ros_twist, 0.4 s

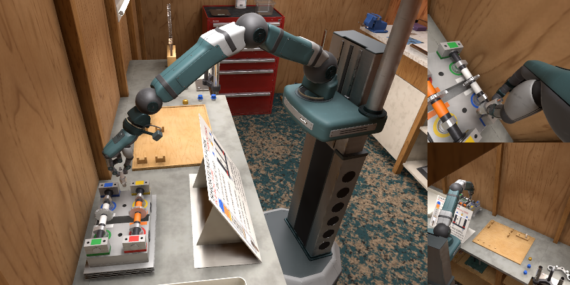R 782 136 211, -1 0 -100, 99 17 -1, 0, tips 15 36 124, 16 58 125, 7 45 63. Base. Camera 736 914 846, -25 -78 -58, -96 29 2

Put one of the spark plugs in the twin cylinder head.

twist: {linear: {x: 0.014, y: 0.029, z: -0.013}, angular: {x: 0.01, y: 0.00, z: 0.02}}
gripper: {position: 0.000}
thumb: {thumb_x: 0.000, thumb_y: 0.000, thumb_z: 0.000}
index: {index_x: 0.000, index_y: 0.000, index_z: 0.000}
middle: {middle_x: 0.000, middle_y: 0.000, middle_z: 0.000}
cmd_vel: {linear: {x: 0.000, y: 0.000}, angular: {z: 0.000}}
